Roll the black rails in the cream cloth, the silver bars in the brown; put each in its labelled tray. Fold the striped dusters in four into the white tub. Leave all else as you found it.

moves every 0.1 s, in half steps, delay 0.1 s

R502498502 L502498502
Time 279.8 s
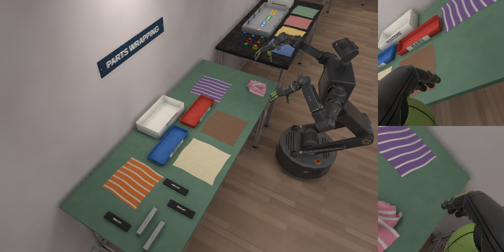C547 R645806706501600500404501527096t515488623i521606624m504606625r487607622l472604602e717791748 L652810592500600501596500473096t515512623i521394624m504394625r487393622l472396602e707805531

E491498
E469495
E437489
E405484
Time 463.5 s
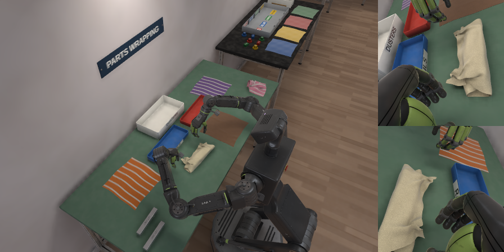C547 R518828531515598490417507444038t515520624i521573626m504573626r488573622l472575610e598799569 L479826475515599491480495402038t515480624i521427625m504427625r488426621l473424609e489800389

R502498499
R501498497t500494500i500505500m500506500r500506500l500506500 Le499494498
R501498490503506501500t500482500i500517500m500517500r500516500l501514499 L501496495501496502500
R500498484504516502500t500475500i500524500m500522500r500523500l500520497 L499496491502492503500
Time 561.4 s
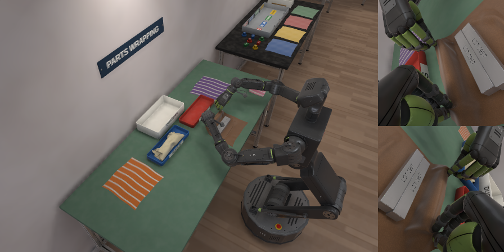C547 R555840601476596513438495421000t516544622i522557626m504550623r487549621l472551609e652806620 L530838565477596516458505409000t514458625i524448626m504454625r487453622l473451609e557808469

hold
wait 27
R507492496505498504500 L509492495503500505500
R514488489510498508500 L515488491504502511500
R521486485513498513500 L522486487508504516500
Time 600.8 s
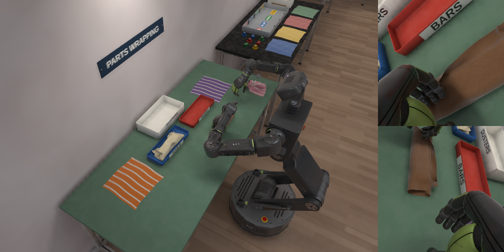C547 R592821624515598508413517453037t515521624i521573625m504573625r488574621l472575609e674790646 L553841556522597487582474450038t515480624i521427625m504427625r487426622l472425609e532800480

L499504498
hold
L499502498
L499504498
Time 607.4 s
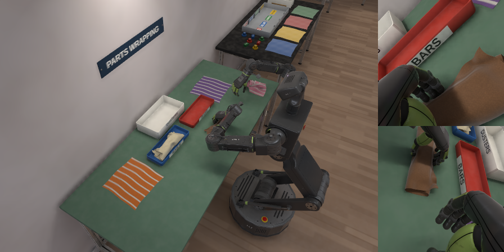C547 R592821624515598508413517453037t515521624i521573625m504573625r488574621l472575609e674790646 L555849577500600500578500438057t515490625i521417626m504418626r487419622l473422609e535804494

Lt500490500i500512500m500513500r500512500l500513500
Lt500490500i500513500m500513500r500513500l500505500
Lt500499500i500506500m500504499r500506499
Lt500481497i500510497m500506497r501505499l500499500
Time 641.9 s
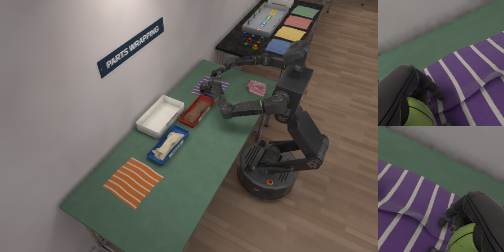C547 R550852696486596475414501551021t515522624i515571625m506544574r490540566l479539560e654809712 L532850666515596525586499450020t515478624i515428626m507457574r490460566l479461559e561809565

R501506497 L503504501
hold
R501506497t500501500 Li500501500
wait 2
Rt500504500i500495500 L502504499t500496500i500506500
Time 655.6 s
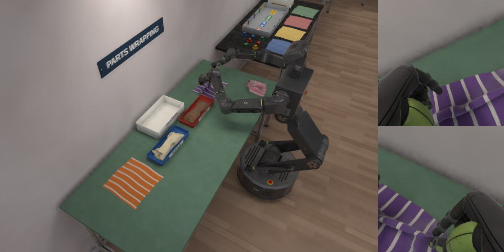C547 R548833697486596475414500551000t516537625i518552626m506545563r490543557l478542552e650801712 L529831667515596525586500450038t514490624i516416626m507456574r490460566l478460559e560801568

R507470496 L505470497i500502499e497482499
R505478497 L503480498t500499500
L501490497501500502500
R502496499
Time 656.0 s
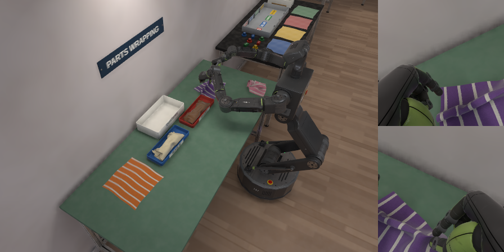C547 R549827697486596475414501551000t516537625i518552626m506545563r490543557l478542552e650798713 L530825667515596525586500449035t515488624i516419625m507456574r490460566l479461559e559798568

Lt500499500i499501500
R502498499501500502500
hold
hold
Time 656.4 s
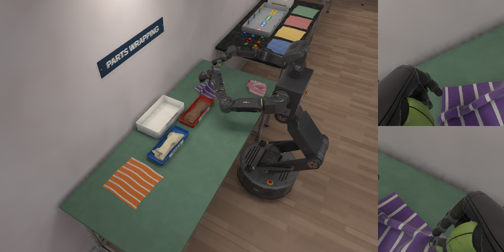C547 R549827697485596475414500551000t516537625i518552626m506545563r490543557l478542552e651798713 L530825667514596525586500449034t514487624i515420625m507456574r490460566l479461559e559798567

hold
hold
hold
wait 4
R500508500e500498500 L509502492t500492500i500508500
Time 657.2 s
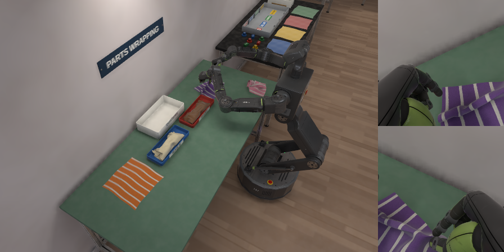C547 R549827697485596475414500551000t516537625i518552626m506545563r490543557l478542552e651799713 L530825667514596525586500449034t514487624i515420625m507456574r490460566l479461559e559798567

R498520501 L515508486498500501500t500488500i500512500
R497530502 L520514479497500502500i500512500
R497538502 L524518474495500503500t501490500i501512500
R495542503 L524520471494500501500t500491500i500505500
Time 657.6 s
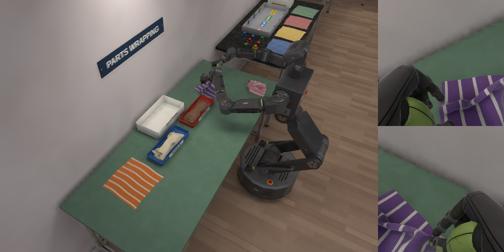C547 R548833697485596475414500551000t516537625i518552626m506545563r490543557l478542552e651800713 L533828663513596524586501449017t515476624i515431625m507456574r490460566l479461559e559799565

R495544503 L525520473494502501500t500492500i500505500
R496542505 L525522473t500500499i500503499
R496540505 L525520473497500502500t501496499i502510498m500500498r500500499l500500499
R497530502 L520514479495500503500t500499500i500502500m499500500r499500500l500501500
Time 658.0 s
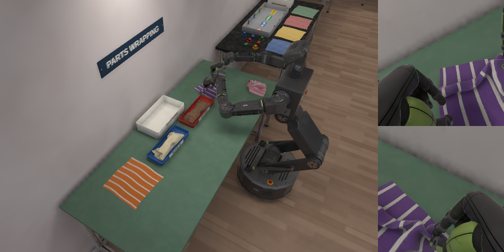C547 R547843698485596475414500551000t516537625i518552626m506545563r490543557l478542552e651804711 L538833657512597520586500449007t515470624i515438625m507456574r490460566l479461559e559802559

R498522501 L515508486t501492499i501506499m500500498r500500499l500500499
L507502493t500499501i499497501m500500501r500500501l500500501
L503500498t500497499i500503499r500499500l500499500
L502498499t499503501i499497501r500500501l500500501
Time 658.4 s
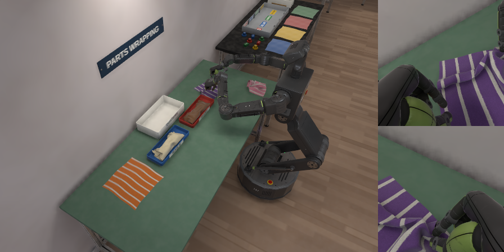C547 R546847699485596475414500551000t516537625i518552626m506545563r490543557l478542552e650807710 L540835655511598518586500449001t516465624i516442625m507456573r490460566l479461559e559803557

R502498499 Lt500501501
hold
Rt500510497i500490496m500500501r500499501
Rt500502498i499500499m500499505r500499502l500500501 Li500499500
R503494498t500494499i498510500m500499508r500498504l501499503
R503490498t500491500i499514500m500501507r500498507l501498505
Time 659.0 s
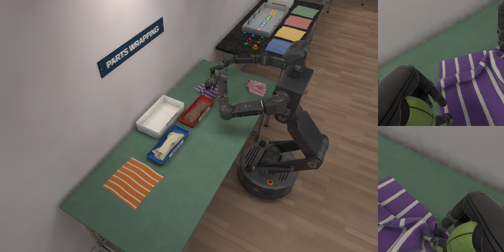C547 R546847699485596475414500551000t515537624i516552625m506544566r490542558l478541552e650807710 L540835655511598518586500449003t515467625i516440625m506456574r490460566l479461560e559803557

R504482500t500490500m500501504
R506474499t500495500i499507500m500500502r500499505
R512470497l500500502
R521474496503500498500m500499501
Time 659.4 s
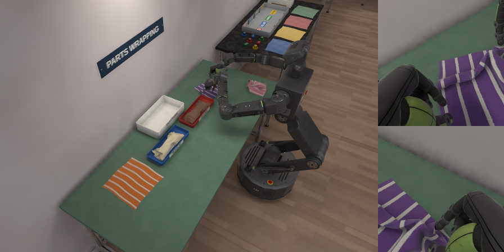C547 R547843699485596475414500551012t515528624i515565625m506545572r490540565l479540557e651806711 L540835655511598518586500449003t515467625i516440625m506456574r490460566l479461560e559803557

R533478492505500497500m500499501l500500502e517484516
R546480486507500496500
R560482482507500496500m500500501
R570486481507500496500m500500501
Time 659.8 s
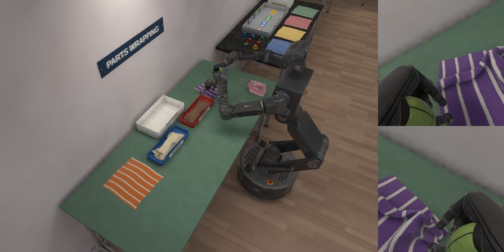C547 R555838697487597479414499551012t515528624i515565625m506544573r490540566l478540559e655803714 L540835655511598518586500449003t515467625i516440625m506456574r490460566l479461560e559803557

R560490482504500495500
R530494491
hold
hold
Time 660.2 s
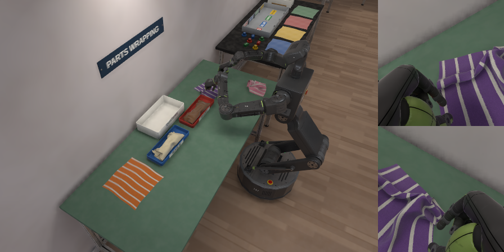C547 R565837694489598482414500551012t515528624i515566625m507544574r490540566l478540559e662802718 L541835655511598518586500449003t515467625i516440625m506456574r490460566l479461560e559803557

hold
hold
R502498496504494500500t500505500i501495500 L503498498499506503500
R501500495506486499500 L504500495496516505500
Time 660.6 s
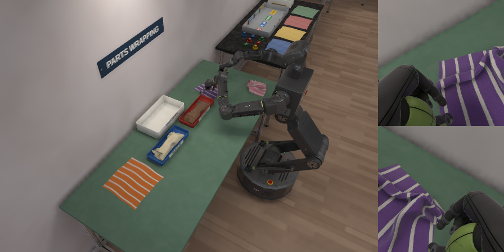C547 R565837694490598482414500550012t515528624i515566625m507544574r490540566l478540559e662802718 L540835655511598518586500448003t515467625i516440625m506456574r490460566l479461560e559803557

R500502493508478498500i500496500 L506504494494524506500e498490492
R500504493511472498500t500503499i500496499 L507504493493528507500
R500508493511470498500t500499500i500499500 L507506493494530509500
R502512492511470498500t500505498i501494498m500500499r500500499 L507510493494532509500
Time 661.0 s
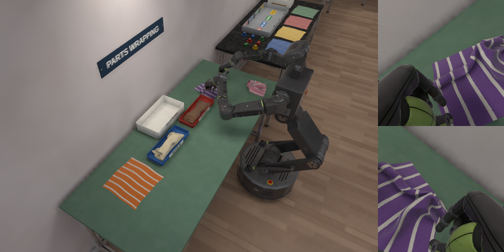C547 R565838693494599487406499534003t516533624i516560625m507544574r490540566l478540559e662802718 L541836653509599511575501433003t515467625i516440625m506456574r490460566l479461560e558801555

R502514492511470498500t501511497i502489496m500500497r500500497l501500498 L507514493494532509500
R503514493511470498500t501515495i502485494 L509514495494532509500
R501514495511470498500m500500497r500500497l501500497 L509516495493532507500
R501516495511472498500t499492502i498509503m500500502r500500502l500499502e497496499 L507516496493530507500
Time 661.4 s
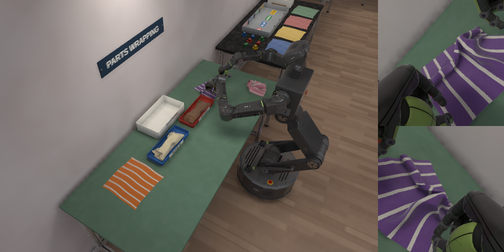C547 R565842692498600494401499511000t516541622i517551622m507544572r490540563l479540557e662802718 L543840652504600504556502417003t515467625i516440625m506456574r490460566l479461560e558802553

R504518495508476498500t499492503r500500502l500500502 L507518496494524506500
R503520498506482499500l500500502 L507520496496520505500
R503524498504490500500r500501501l500500501 L507524496
R505526497 L507526496
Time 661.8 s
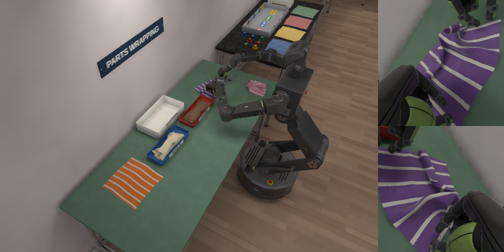C547 R565847692500600500400500495004t515533624i516560625m507544574r490540565l479539559e662802718 L544845651500600500540500409003t515467625i516440625m506456574r490460566l479461560e559802553

R503522498 L505522497
R503516498 L503516498
R502508499
L502500499
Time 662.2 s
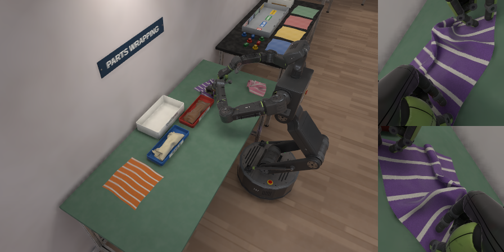C547 R566851691500600500400500494004t515533625i516560625m507544574r490541566l479539560e662805717 L544849651500600500541500409003t515467625i516440625m506456574r490460566l479461560e559805552

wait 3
R501498497 L502500499
R502500499 L502502499
R502502499 L502502499
L502502499
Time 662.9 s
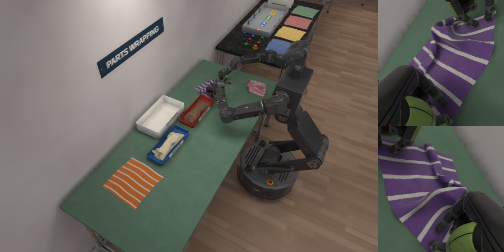C547 R566852691500600501400500494004t515533625i516560625m507544574r490541566l479539560e662805717 L544850651500600500541500409003t515467625i516440625m506456574r490460566l479461560e559805552

hold
Lt500501499
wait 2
R505500497 L504500495
R512502493 L511500491i500501500
R522502489 L519502486t500493499i501507498m500500498r500500499l500500499
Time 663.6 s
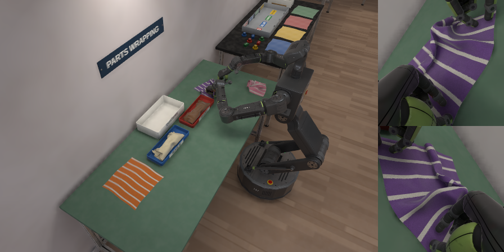C547 R566852691500600501400500494004t515533624i516560625m507544574r490541566l479539560e662805717 L544850651500600500541500409004t515467624i516440625m506456574r490460566l479461560e559806552

R530500484t501499500 L524502481500502500500t501487496i502513495m500500497r500500497l501500497
R532502480 L527502479t501485495i502515494m500500497
R532502480t501498500 L529500478t501492497i501508497m500500497r500500497
R532500480 L527500479t501497499i501503499m500500497r500500497l501500497
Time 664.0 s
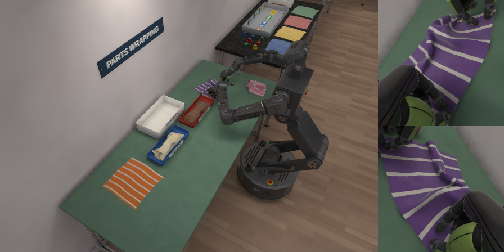C547 R571852688499600501400500494002t515535624i516560625m507544574r490541566l479539560e666806719 L549851647500600500540500408000t515459622i517448622m507456572r490460564l479461557e560806548

R533502482t501497501 L528500481t500498500i500502500m500500497r500500497
R534502479 L529500478t500500501i500500501m500500497r500500497
R534502479499500498500t501497501 L529502478t500502501i499499501m500500497r500500497l500500498
R533502482 L527504479m500500497r500499498l500499499
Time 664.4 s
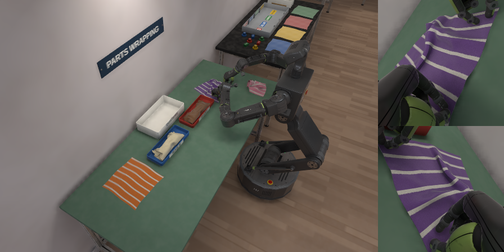C547 R578852684499600501400499494003t515534624i516560625m507544574r490541566l479539560e670806720 L555851643500600500540500408000t515459622i517447623m507456568r491460560l480461555e560807543

R533502482 L528504481i500499501m500500499r499498500
R532502480 L529504478t501502501i500498501m500500501l500499501
R532502480t500496501 L529504478t500502501m500500503r499499502l500500502
R529502482 L525504480t500502501m500500504r500500502l500500502
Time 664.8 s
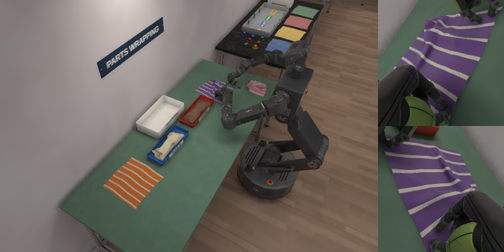C547 R585852680500600500400500494003t515534624i516560625m507544574r490541566l479539560e675807721 L561850639500600501540501408000t515461623i517446624m507456566r490459560l479460554e561807539

R522502486 L518504484r500500503l500501502
R515502491 L513502490i499498501m500500502l500501502
Lm500501502r500500502
Rt500497501
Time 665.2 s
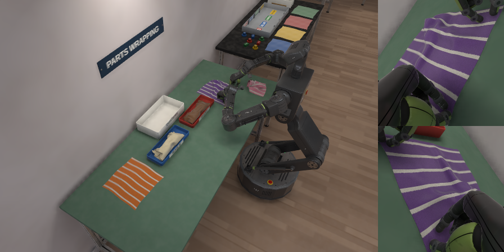C547 R589852678500600500400500494004t515533624i516560625m507544574r490541566l479539560e677807722 L565850635500600501540501408000t515462624i517446625m507456570r490459562l478461556e562808537

Ll501500501
Lr500500501
R503500501 L502502499m500500501
R503490501 L500490500t500510502i499490502l500500501
R500476500t500497501 L498476501t499526502i498473502m499499502r500501501l500500501
R495462503498502501500t499500500 L495462503500498500500t500535501i498464500r500500502l500500502
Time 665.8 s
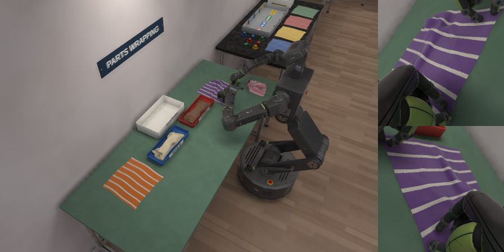C547 R590851678500600500400500494005t515531625i516560625m507544574r490541566l479539560e677807722 L565850635500600500540500408000t515464624i516443626m507457572r490459564l479461558e562807537

R490456506497506502500t500502499 L491460508502494499500t500529499i500471498m500500502r500500502
R481460519493514504500 L483468515506484494500m500500501r500500501
R470468532491522505500 L475474525507476489500i501495499
R460472546491526508500t500501500 L467482534509474488500
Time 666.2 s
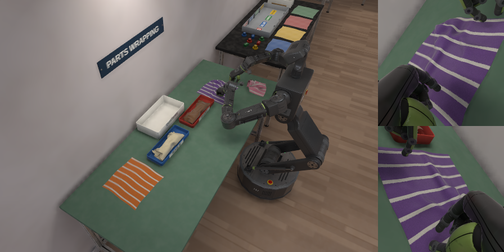C547 R587843680499600497400499500005t515532624i516560625m507544574r490541566l479539560e676804722 L562842637502600502545501411051t515498625i515408625m506457574r490459566l479461560e561805539

R452474555491526508500 L462484542509474488500
R445478559491526508500 L462486545509472488500
R442482559491526508500e476492496 L463488546510472489500
R445486552491526508500e473496493 L466492540510474489500
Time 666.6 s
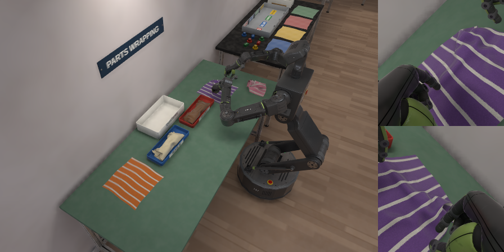C547 R576838691492599491402494520004t515533624i516560625m507544574r490541566l479539560e673804721 L554839647512599510563500422054t515501624i515406625m506456574r490460566l479461560e560806547

R447492544491526508500e469504488 L470496532508474490500e498500532
R446504538494524509500 L475504527507478493500
R444516532498520508500 L477510524507484496500
R450530526500520507500 L483520518505486497500
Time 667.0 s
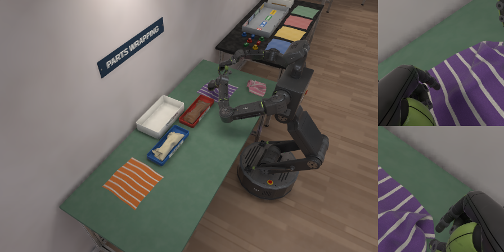C547 R563837702485598486408491539004t515533624i516560625m507544574r490541566l479539560e666804719 L548839655516597518576499435054t515501624i515406625m506456574r490460566l479461560e560806554

R459536521501520506500 L487524513503488498500
R478534511501514506500 L493524507502490499500
R494530501 L498522501502494499500
R501528497501502502500 L503522498
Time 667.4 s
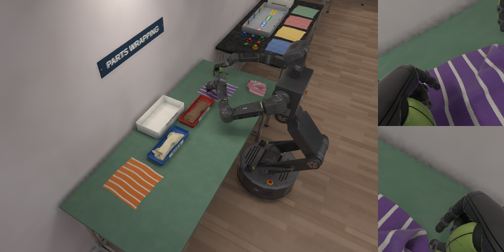C547 R553844707479597488415488550004t515533624i516560625m507544574r490541566l479539560e660808715 L544844659517596522582499442054t515501624i515406625m506456574r490460566l479461560e561810557

R501526497501502502500 L503524498
R502520499 L502520499
R502512499 L502512499
R502504499
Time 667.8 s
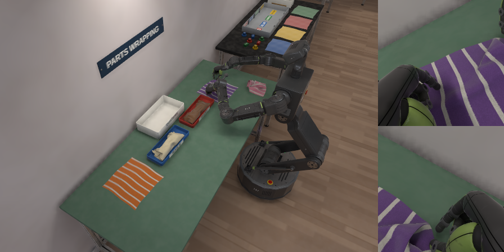C547 R553850707478597489415487551004t515533624i516560625m507544574r490541566l479539560e661811715 L544849659517596523582499443054t515501624i515406625m506456574r490460566l479461560e562812556

hold
hold
hold
R500500500 L500500500
R499502498 L500502500
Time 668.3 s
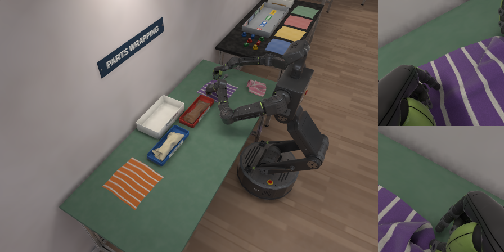C547 R553851707478597489415486552004t515533624i516560625m507544574r490541566l479539560e661812714 L544850659517596523582499443054t515501624i515406625m506456574r490460566l479461560e562813556

R501502497 L503502501
R501504497
Rt500499500 L502502499
L502504499
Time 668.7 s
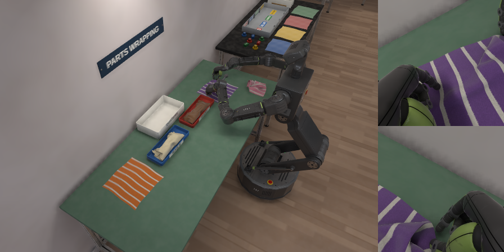C547 R553852707477597489415486551003t515534624i516560625m507544574r490541566l479539560e660812714 L544850659517596523582499443054t515501624i515406625m506456574r490460566l479461560e562813556

hold
hold
R499504503 Lt500499500
R495502508t500498501
R492502514t499498501 Li499500501
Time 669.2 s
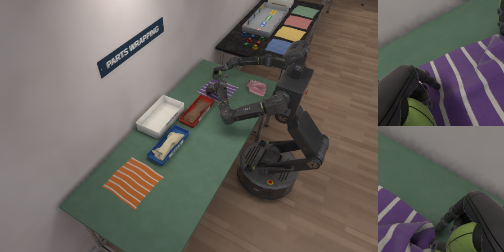C547 R553852707478597489415486551003t516534624i516560625m507544574r490541566l479539560e660812714 L544850659516596523582500443054t515501624i515406625m506456574r490460566l479461560e562813556

R489502521
R486502523t498498500
R484502524
R485502526 Lt500494500i500502500m500500499l500500499
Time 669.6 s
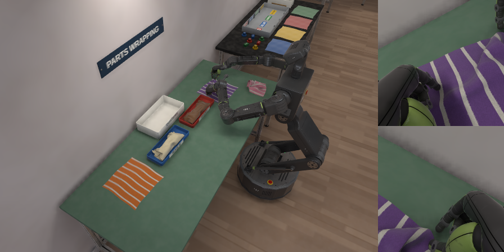C547 R550852711478597488415487551004t516532625i516560625m507544574r490541566l479539560e658811713 L544850659516596523582500443054t515500624i515406626m506456574r490460566l479461560e562813556

R485500526t498499500 Lt501487501i501509501m500500497r500500497l500500497
R484500524t497500500 Lt501481500i501516500l501500497
R486500523 Lt500486500i501513500m500500497r500500497
R487500522 Lt499494500i500507500m500500497r500500497l501499497
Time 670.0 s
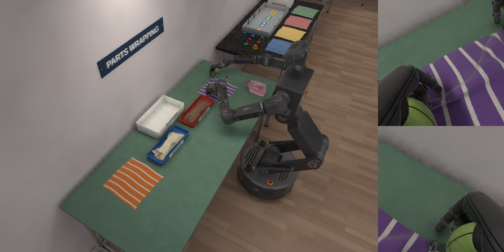C547 R546852717478597488415487551005t515532624i516560625m507544574r490541566l479539560e655810712 L544850659516596524582500443036t516487625i516415627m506456572r490460564l479461557e562813556

R491500515t498500500 Lt499497499i500505499m500500497
R496500509 Lm500500497r500500497
Rt499501500 Lt499500499i499503499m500500497l500499498
R501500502 Lt499499500i499503500r500499499
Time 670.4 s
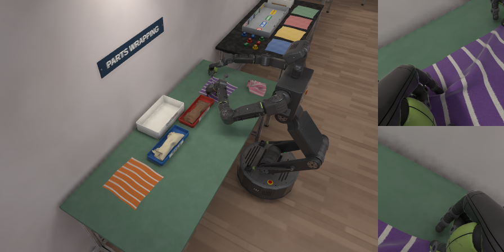C547 R544852720478597489415487551005t514532624i516560625m507544574r490541566l479539560e652809711 L544850659516596524582500443030t516482624i516418626m506456568r490460560l479460555e562813556

Lm500500501l500500501
Lr500499502
R502498499t499492500i499508500 Lm500500503r500500502l500501503
R502488499t499477500i499520500 Lm500500503r500500503
R502476499503500501500t500461498i499530500 Li500502499
R502468496t501467498i500526500 Lt500501500m500500502l500500501
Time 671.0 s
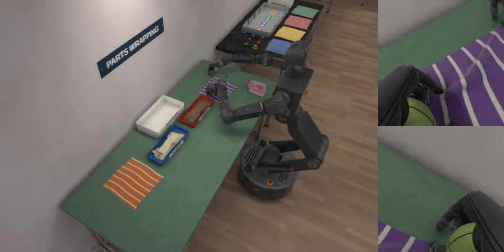C547 R544851720478597489415487552015t514526625i515568625m507544574r490541566l479539560e652809711 L544850659516596524582500443030t515482624i515418626m506456570r490459562l479460556e562813556

R505466490500502500500t501485499 Li500502500r500501501
R513470478495502496500t501499501 Lt499500500m500500501l501500501
R520476464490502495500t500504501 Lm500500501
R531482448488504496500 Lr500500501
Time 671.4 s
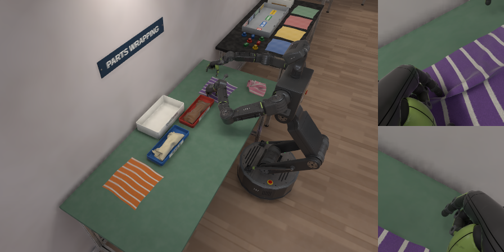C547 R546845718479597488416488552056t515497624i515593625m507544574r490541566l479539560e653807712 L544850659517596523582500443029t515482624i515420625m506456572r490460564l478460557e562813556

R543486436488504496500
R547488431489504493500
R545492435489502493500e518498510
R538498444491502496500
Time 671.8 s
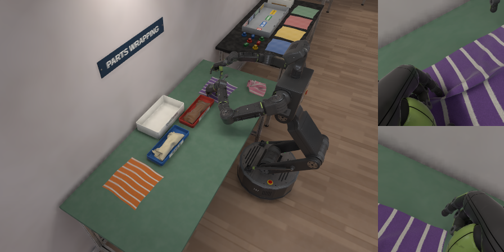C547 R554842705482596481417495556054t515500624i515594625m507544574r490541566l479539560e658808714 L544850659516596523582500443029t515482624i515420625m506456572r491460564l479460558e562813556

R535504453495502496500
R529512456
R525516464
R519516474499498498500
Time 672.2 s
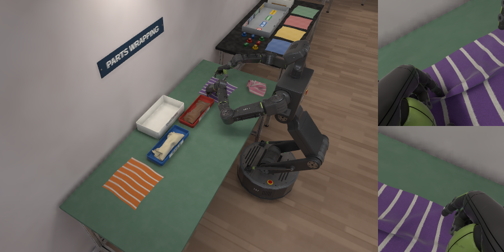C547 R562842693484596477418500557054t515500624i515594625m507544574r490541566l479539560e661809716 L544850659516596523582500443028t515482624i515420625m506456572r491460565l479460558e562813556

R513510483
R505504490
hold
Ll500500501
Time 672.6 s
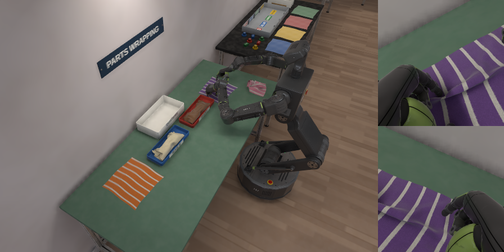C547 R565845690484596476418500557054t515500624i515594625m507544574r490541566l479539560e663811716 L544850659516596523582500443028t515482624i515420625m506456572r491460565l479460558e562813556

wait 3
Lt500503501i500498500m500500501
Lt500513502i500489501r500500501
Lt500523501i500483501m500500502l500501501
Lt500524499i500481499
L503506498500500500500t499521496i500485497
